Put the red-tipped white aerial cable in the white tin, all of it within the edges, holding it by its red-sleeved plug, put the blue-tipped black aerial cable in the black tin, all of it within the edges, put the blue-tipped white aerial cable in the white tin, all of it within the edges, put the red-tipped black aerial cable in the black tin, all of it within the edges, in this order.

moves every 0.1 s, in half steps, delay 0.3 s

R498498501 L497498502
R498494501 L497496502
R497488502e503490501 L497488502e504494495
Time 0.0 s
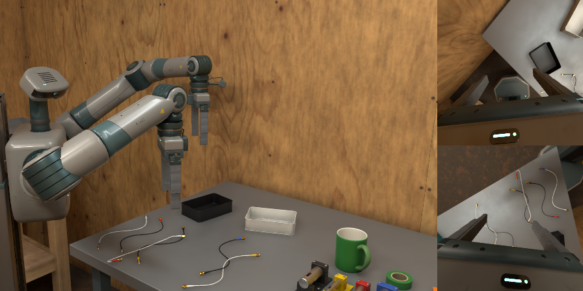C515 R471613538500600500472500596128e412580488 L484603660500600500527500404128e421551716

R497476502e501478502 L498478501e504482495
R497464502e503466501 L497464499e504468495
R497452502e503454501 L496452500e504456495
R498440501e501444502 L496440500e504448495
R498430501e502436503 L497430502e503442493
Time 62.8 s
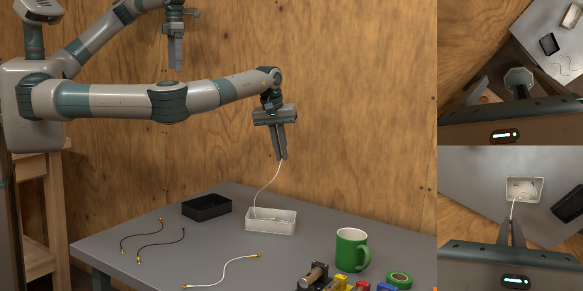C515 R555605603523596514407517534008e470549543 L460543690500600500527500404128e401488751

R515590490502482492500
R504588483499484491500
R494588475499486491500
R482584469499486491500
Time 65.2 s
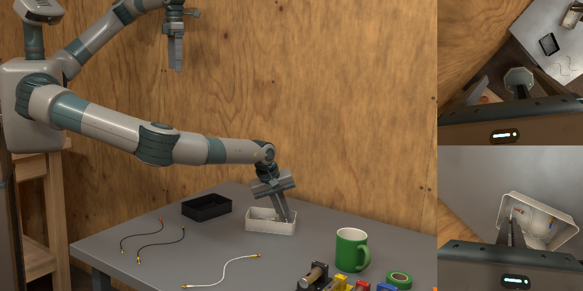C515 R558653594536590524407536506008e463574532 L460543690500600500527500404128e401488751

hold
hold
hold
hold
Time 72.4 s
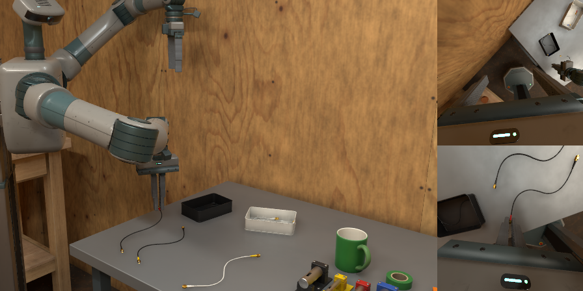C515 R455644598501600502406501467008e452566512 L460543690500600500527500404128e401488751

R491360497507492500500e483432480
R494362502507492500500e486436485
R503366508506492498500e496440500
R514374517506492498500e504444509
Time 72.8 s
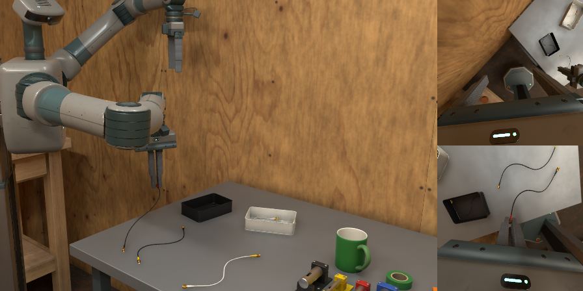C515 R454626597501600505407503464008e449555509 L460543690500600500527500404128e401488751

R530384528506492498500
R543398541507492500500
R560416552509492499500
R571432562508492497500
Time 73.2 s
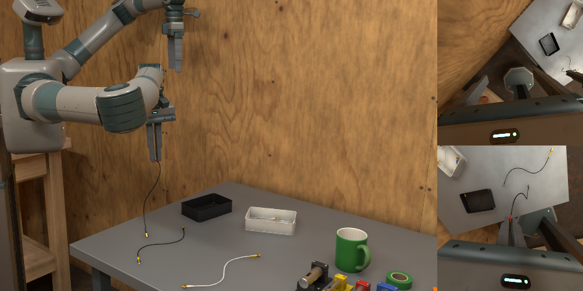C515 R453605597502600509409505460008e447545507 L460543690500600500527500404128e401488751

R584450572508492497500
R592464576507492496500e550486570
R593480578507492496500e547490570
R587490572507494496500
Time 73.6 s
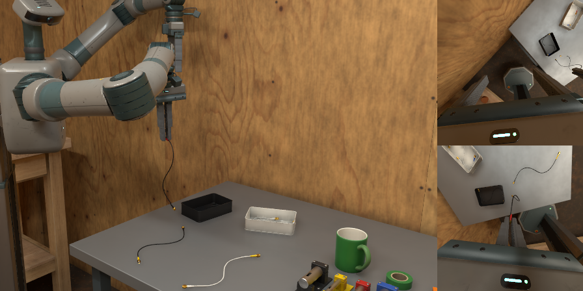C515 R462588604501599514411507456008e452539513 L460543690500600500527500404128e401488751

R574496564507496496500
R561498554505496497500
R548500541
R536500529502498496500
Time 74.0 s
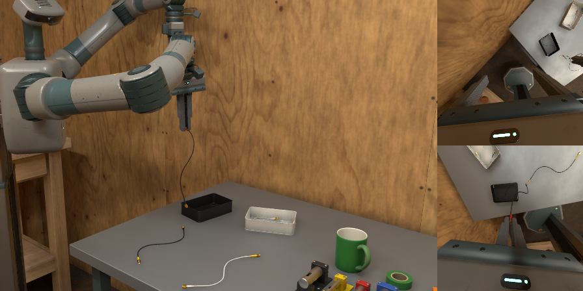C515 R477583616501598517413510452008e459537524 L460543690500600500527500404128e401488751

R520500520
hold
hold
R498498501
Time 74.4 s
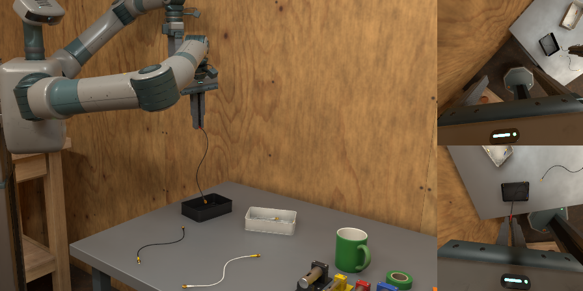C515 R485583623502598519414511451008e463538531 L460543690500600500527500404128e400488751

hold
hold
hold
hold
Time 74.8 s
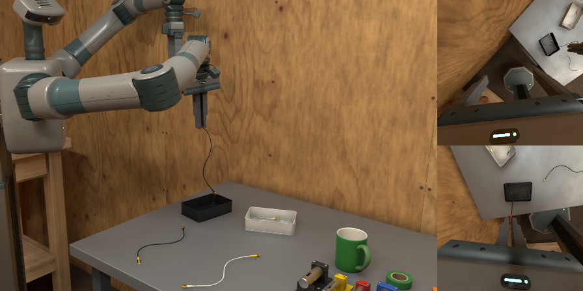C515 R488584625503598520414513451008e464538532 L460543690500600500527500404128e400488751

hold
hold
hold
hold
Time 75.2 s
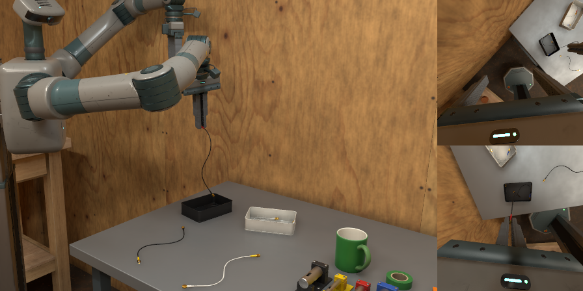C515 R488584625503598520414513451008e464538532 L460543690500600500527500404128e400488751

hold
hold
hold
hold
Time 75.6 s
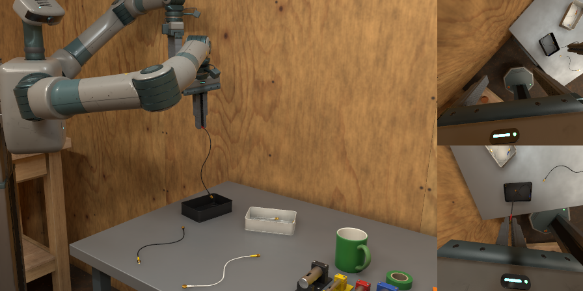C515 R488584625503598520414512451008e464538532 L460543690500600500527500404128e400488751

hold
hold
hold
hold
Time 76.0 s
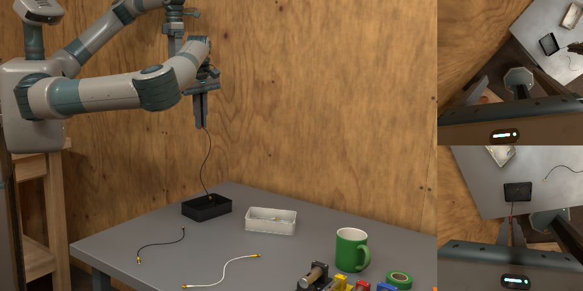C515 R488584625503598520414512451008e464538532 L460543690500600500527500404128e400488751

hold
hold
hold
hold
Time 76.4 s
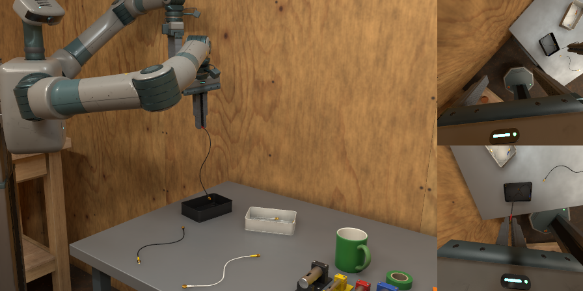C515 R488584625503598520414512451008e464538532 L460543690500600500527500404128e400488751

hold
hold
hold
hold
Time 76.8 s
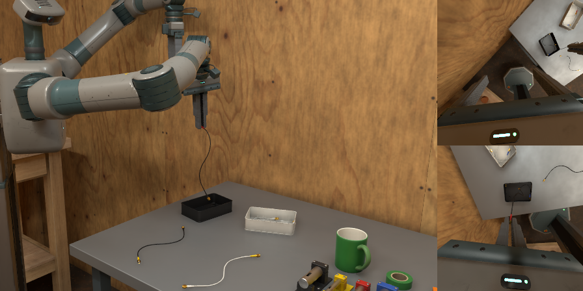C515 R488584625503598520414512451008e464538532 L460543690500600500527500404128e400488751

hold
hold
hold
hold
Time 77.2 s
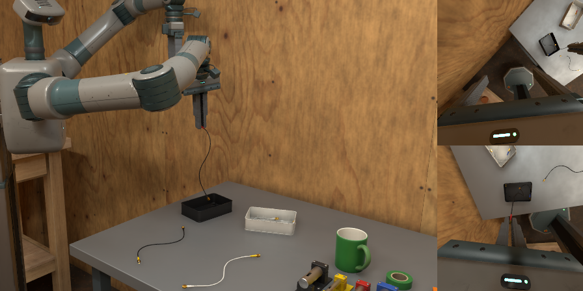C515 R488584625503598520414512451008e464538532 L460543690500600500527500404128e400488751

hold
hold
hold
hold
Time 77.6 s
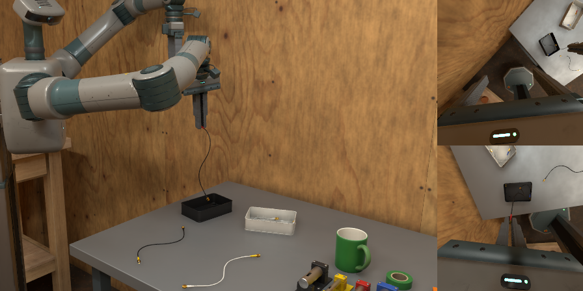C515 R488584625503598520414512451008e464538532 L460543690500600500527500404128e400488751

hold
hold
hold
hold
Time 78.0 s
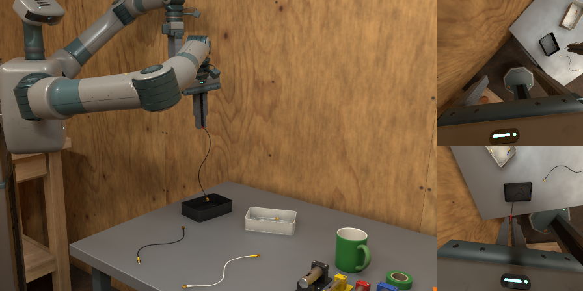C515 R488584625503598520414512451008e464538532 L460543690500600500527500404128e400488751

hold
hold
hold
R498524497498502497500
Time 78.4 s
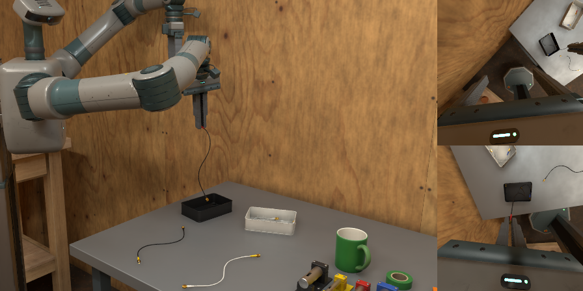C515 R488584625503598520414512451008e464538532 L460543690500600500527500404128e400488751

R500550493496502493500
R500570493496502493500
R501574494496502493500
R502572503
R501566513499500498500e507526507
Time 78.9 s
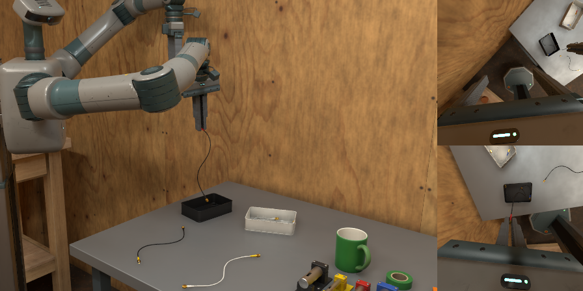C515 R488587624504598519414513451008e464539532 L460543690500600500527500404128e400488751

R503560534503496501500e514530522
R504554550504494502500e520530535
R508554552507490503500e520536539
R512558545507488503500e516540528
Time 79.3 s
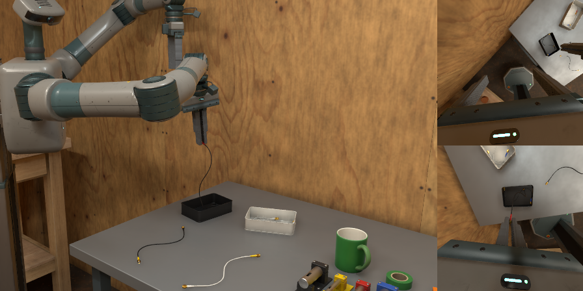C515 R488599624507598517414514451008e465545531 L460543690500600500527500404128e400488751

R517566530508484502500e509542518
R520572516507480500500
R519578507508478497500
R518580502509476496500
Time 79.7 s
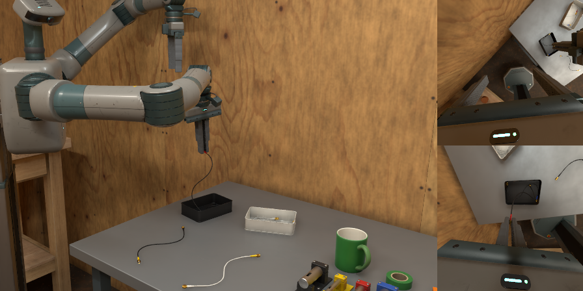C515 R490608632504598520416514448008e467550536 L460543690500600500527500404128e401488751

R517580496511478495500
R514580489513480494500
R512578478515482490500
R512576471516484487500
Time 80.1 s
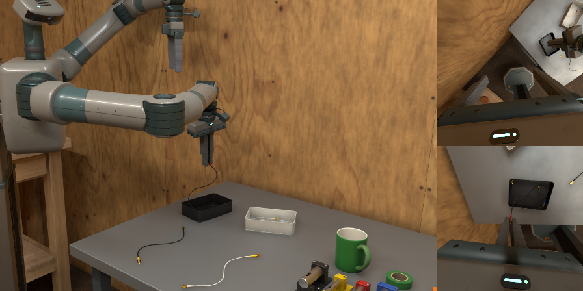C515 R493620634501597524422516439008e467557536 L460543690500600500527500404128e401488751

R510572472517486489500
R508570478515486490500
R507568488513484494500
R504566495511484495500e486536490
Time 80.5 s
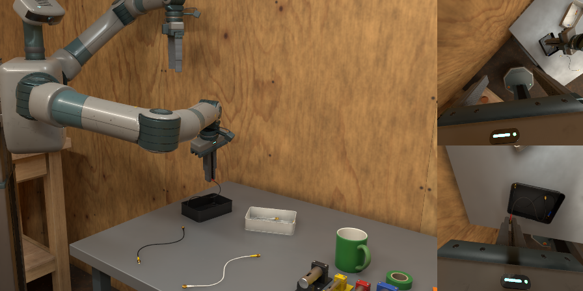C515 R496633631502595532430524432008e464566530 L460543690500600500527500404128e400488751

R502562499511484498500e491532497
R500556500509486499500
R500540500
hold
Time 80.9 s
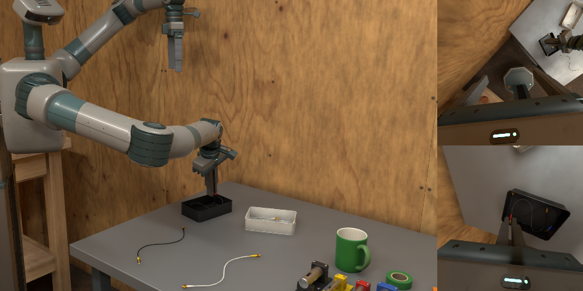C515 R497643628503592539436532430008e460573525 L460543690500600500527500404128e400488751

R498506501502498499500
hold
hold
hold
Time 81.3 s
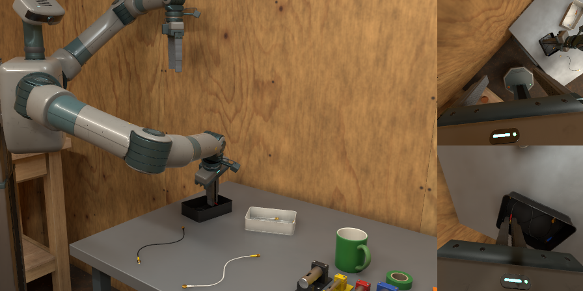C515 R498652628500590543442535427008e459576525 L460543690500600500527500404128e401488751

hold
R498498501500500500510
hold
hold
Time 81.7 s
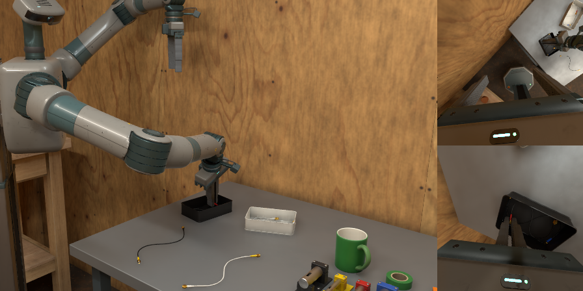C515 R498652628500590543442536427008e458577525 L460543690500600500527500404128e401488751

hold
R496490500
R496458500
R496420500500500500503
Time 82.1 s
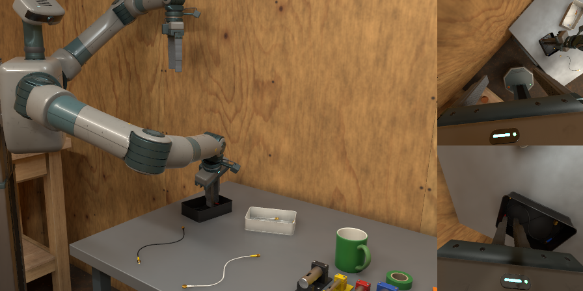C515 R498652628500590543442536427018e459577525 L460543690500600500527500404128e401488751

R490384499
R480370494500500500516
R453372485e490440470
R427386476500500500513e480444461
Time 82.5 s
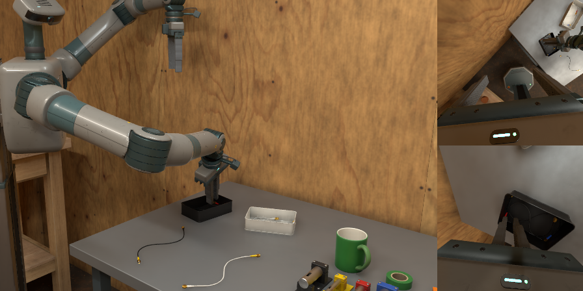C515 R497648628500590544442536427021e459575524 L460543690500600500527500404128e401488751

R413404468e470448450
R415424472e471462455
R437452479e481478474
hold
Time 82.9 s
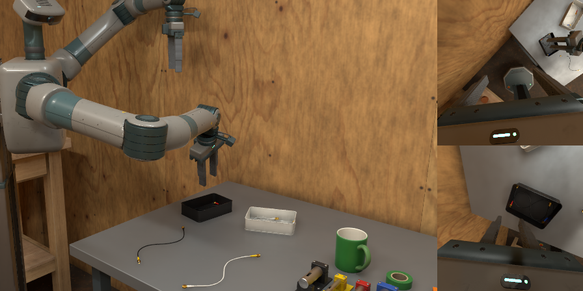C515 R494630627501590544442536427049e457566519 L460543690500600500527500404128e401488751

hold
hold
hold
hold
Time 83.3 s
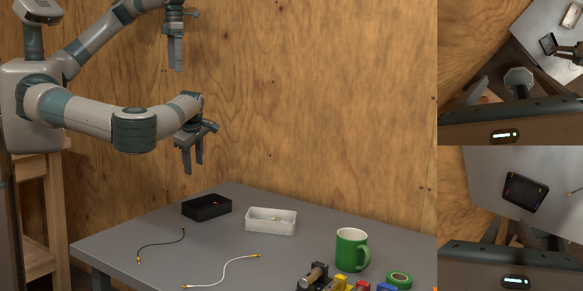C515 R481618622501590544442536427050e453561513 L460543690500600500527500404128e400488751

hold
hold
hold
R498498501
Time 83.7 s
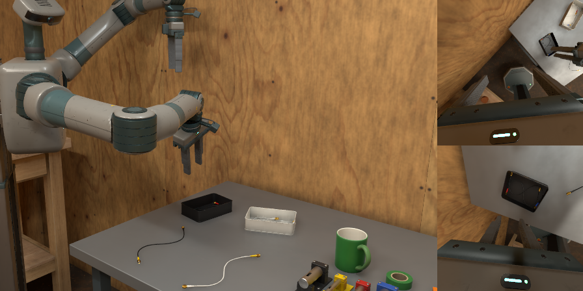C515 R481618622500590544442536427050e453561513 L460543690500600500527500404128e401488751

hold
hold
hold
hold
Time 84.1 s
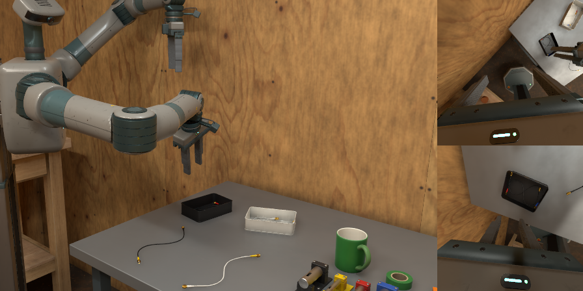C515 R481618622500590544442536427050e453561513 L460543690500600500527500404128e401488751

hold
hold
hold
hold
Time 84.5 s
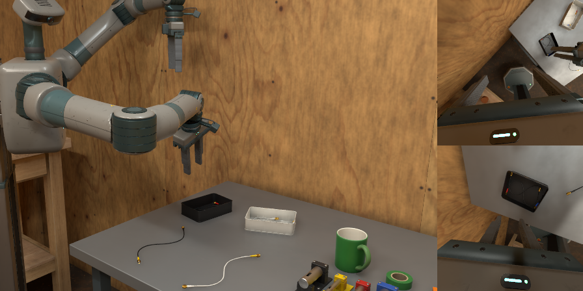C515 R481618622500590544442536427050e453561513 L460543690500600500527500404128e401488751

done
